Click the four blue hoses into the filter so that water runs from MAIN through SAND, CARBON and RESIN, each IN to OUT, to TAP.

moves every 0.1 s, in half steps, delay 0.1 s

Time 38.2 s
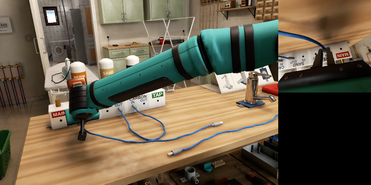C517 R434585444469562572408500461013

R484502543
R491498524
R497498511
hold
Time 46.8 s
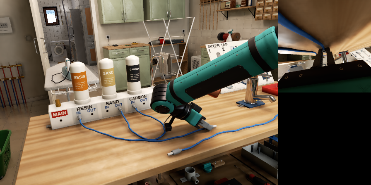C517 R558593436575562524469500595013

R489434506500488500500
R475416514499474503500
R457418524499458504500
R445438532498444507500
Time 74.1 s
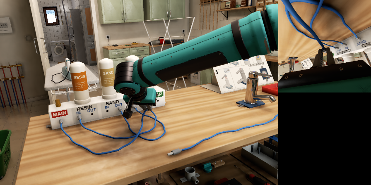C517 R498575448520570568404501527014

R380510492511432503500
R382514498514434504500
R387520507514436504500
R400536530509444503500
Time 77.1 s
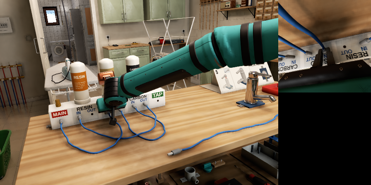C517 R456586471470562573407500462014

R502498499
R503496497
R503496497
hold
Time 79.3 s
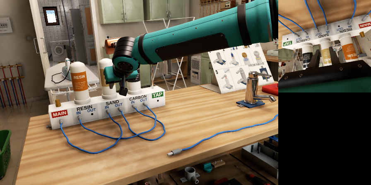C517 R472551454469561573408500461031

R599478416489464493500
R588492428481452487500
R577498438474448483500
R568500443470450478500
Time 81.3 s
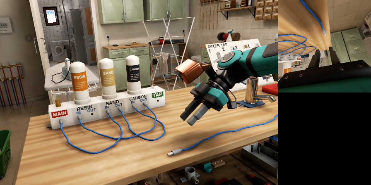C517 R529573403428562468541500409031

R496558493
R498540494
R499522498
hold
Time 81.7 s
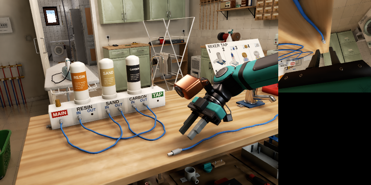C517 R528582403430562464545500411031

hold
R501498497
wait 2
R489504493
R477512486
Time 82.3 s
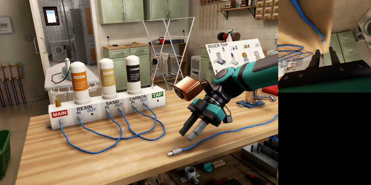C517 R528583403430562464545500411031

R464524480
R464534478
R472538484
R484536490
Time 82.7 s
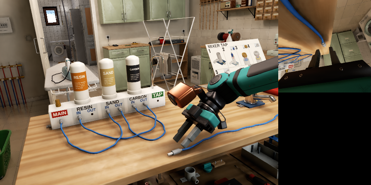C517 R521589399431563464545500411031

R494526496
R499518496
R501508497
hold
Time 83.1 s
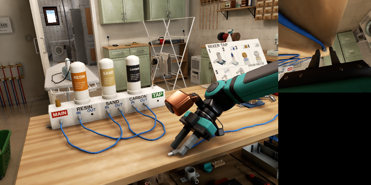C517 R521593399430562464545500411031

hold
R502498499500500500470
hold
hold
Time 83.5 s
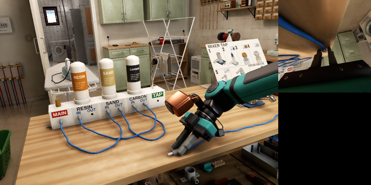C517 R521593399430562464545500411014

hold
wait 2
R501482497
R499464498
R492432502
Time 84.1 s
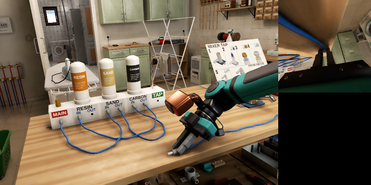C517 R521592399430562464545499411013

R484406509
R470382518500504500500
R458370526502512499500
R447366532501524497500
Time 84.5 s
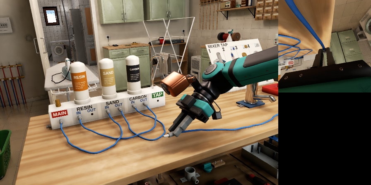C517 R516572402430563466543499410013

R440368536503538497500
R437372539503550495500
R438376541504558492500
R438382541502562493500
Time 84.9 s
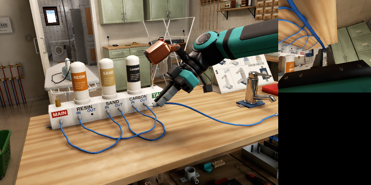C517 R505549409427567486517499402013

R438388541502564493500
R434394542503564495500
R429402546503564495500
R414416553501562496500
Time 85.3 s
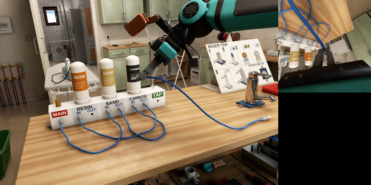C517 R495533416430570511483499401013

R399436560501562497500
R392484562503560501500
R394534557503560503500
R408582546506560506500
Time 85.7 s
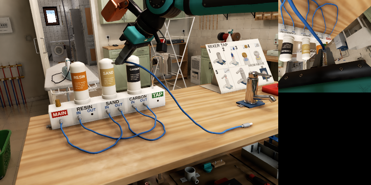C517 R475526427441571539444499417013

R423608535508560506500
R440624528511558507500
R447630525511556507500
R449634525511550507500
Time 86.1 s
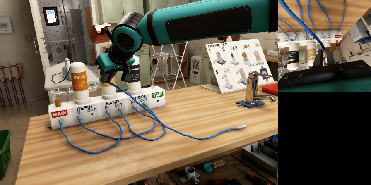C517 R463543433455567559421500439013

R450632527510542505500
R451632530507528502500
R453626538504516501500
R458616551
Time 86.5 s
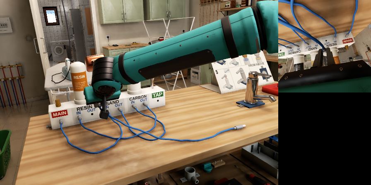C517 R452570439469562572408500460013

R463598562500504500500
R470568570
R474542569
R478518557
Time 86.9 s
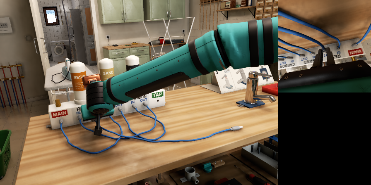C517 R446584450471563572408500462013

R484504541
R492498521
R497494509
hold
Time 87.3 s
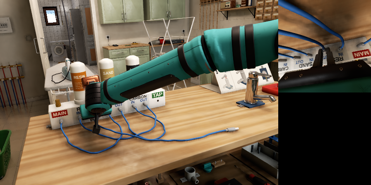C517 R443586457470563572408500462013

hold
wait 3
R499498504498500501500
R496498514
R493498519497498499500
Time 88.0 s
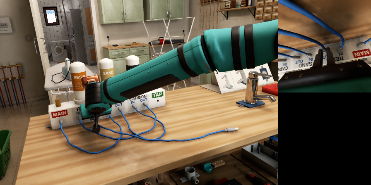C517 R443586457470563572408500462013

R493498519
R493496519
R494494521
R494494521
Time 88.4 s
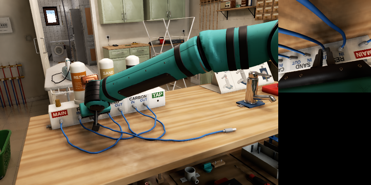C517 R442586461470564571408500461013

R493494519501500502500
R493496517
R493496517
R493496517
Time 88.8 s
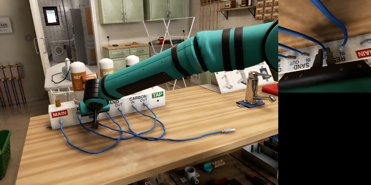C517 R441586463471565570408500461013

hold
R498496507
R501496502
R501496497
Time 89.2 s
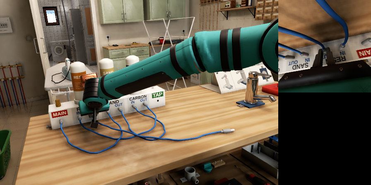C517 R440586465471565570408500461013

R503496495
hold
hold
R503496497
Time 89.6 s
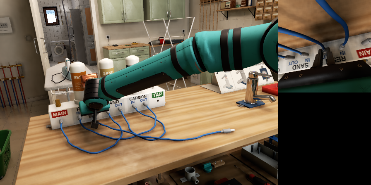C517 R440586465470564571408500461013

hold
R503496495
R504494494
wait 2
R504494492500500500517
hold
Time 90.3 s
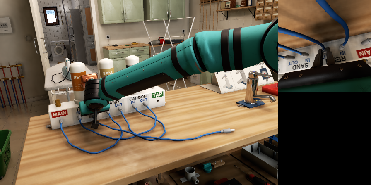C517 R440586465470564571408500461015

hold
R502498499
R503492497
R507478489
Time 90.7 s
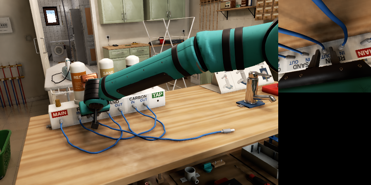C517 R441586464470564571408500461030

R524458476500504500500
R552442458500508500500
R584440448500522500500
R615450446497538499500
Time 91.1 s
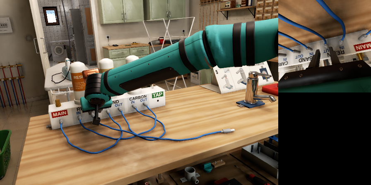C517 R448577458473564572406500466030

R631466452495554497500
R637480456491562499500
R636490459489566499500
R635496463487566500500
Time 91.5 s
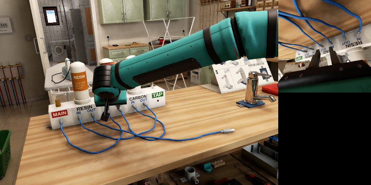C517 R469573451495566575400499495030

R637498462487568500500
R640498464489568499500
R639498462493568498500
R637498462497568497500
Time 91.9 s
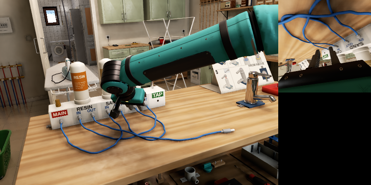C517 R493573444523571566406499535030

R636498460501568496500
R636498460504568494500
R636498460506568492500
R636496460507566489500
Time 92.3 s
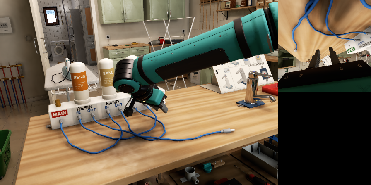C517 R520573437552570550431499573030

R635500461506566486500
R635502461504566486500
R631508462503562489500
R626514466501554491500
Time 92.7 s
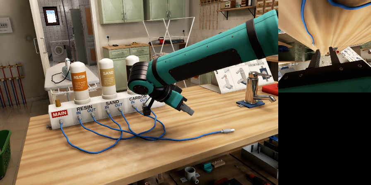C517 R543574430572564527465499594030

R612522470500542494500
R594530478499528496500
R567534487499516498500
R542532493
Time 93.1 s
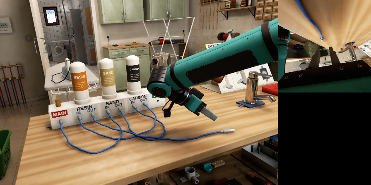C517 R559578427577562513483500599030

R522526497
hold
hold
R502498499
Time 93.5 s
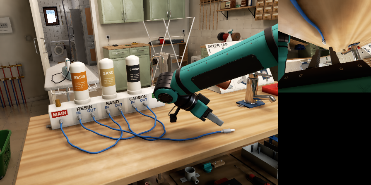C517 R563582426578562512485500599030

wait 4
R502500499
hold
hold
R502498499
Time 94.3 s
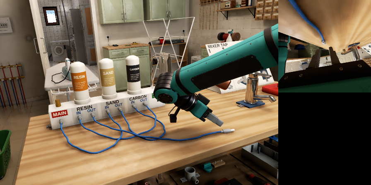C517 R563583427578562512485500599030

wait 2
R513502500
R526510502
R539524504
R543534503
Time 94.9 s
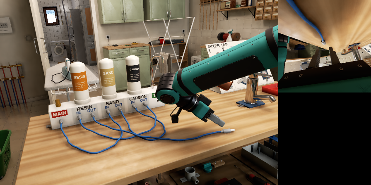C517 R566584427578562512485500599030

R534538502
R519534500
R508526499
R504518499
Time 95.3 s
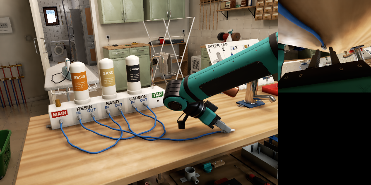C517 R571591428578562512485500599030

hold
hold
hold
R502498499500500500470
hold
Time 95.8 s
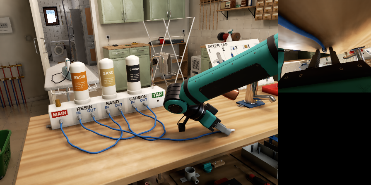C517 R571593428578562512485500599030

hold
hold
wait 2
R501484497
R500466500501498502500
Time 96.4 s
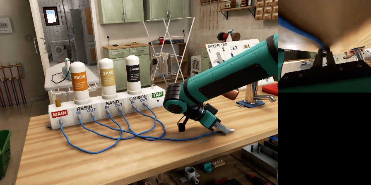C517 R571593428578562512485500599013

R490436509501488502500
R480416521501476502500
R465420536499460503500
R456438546499446504500
